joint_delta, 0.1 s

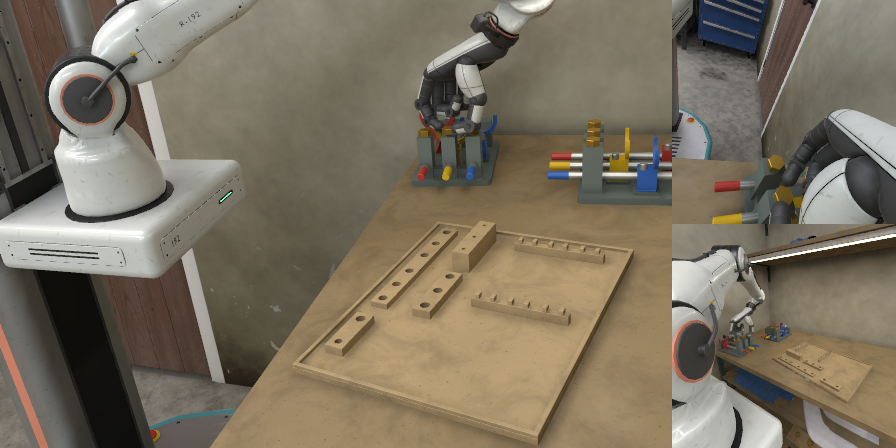R joints -35 60 52 -13 119 -158, 500 409 96, -9 -19 -98, -89 46 0, 9, tips 24 45 154, 25 88 156, 9 62 105, -14 57 94, -30 56 85. Torso joints 547. Base. Camera 798 -847 541, -36 83 -42, 93 34 -13

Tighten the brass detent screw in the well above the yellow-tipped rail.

R502490515518477525501t500498500i501495500m500500500r500500500l500500500 B500500500
